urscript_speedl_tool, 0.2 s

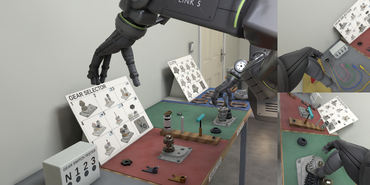R 399 405 1295, 0 100 2, -99 0 -11, 58, tips 13 4 105, 20 75 105, 5 74 105, -8 34 54, -18 33 47. L -54 118 589, 0 100 0, 85 0 -53, 81, tips 13 10 103, 18 -89 104, 3 -90 105, -11 -90 102, -24 -88 86. Base. Camera 514, -1 24 97, 100 6 0

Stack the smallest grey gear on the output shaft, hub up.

speedl(in_tool([0.142, 0.118, 0.100, -0.02, 0.03, -0.63]), a=5) # right
rq_move(72) # right
set_thumb([0.000, 0.000, 0.000]) # right
set_index([0.000, 0.000, 0.000]) # right
set_middle([0.000, 0.000, 0.000]) # right
set_ring([0.000, 0.000, 0.007]) # right
set_little([-0.001, 0.000, 0.006]) # right
speedl(in_tool([0.000, 0.000, 0.000, 0.00, 0.00, 0.00]), a=5) # left
rq_move(0) # left
set_thumb([0.000, 0.000, 0.000]) # left
set_index([0.000, 0.000, 0.000]) # left
set_middle([0.000, 0.000, 0.000]) # left
set_ring([0.000, 0.000, 0.000]) # left
set_little([0.000, 0.000, 0.000]) # left
set_base([0.000, 0.000, 0.00])
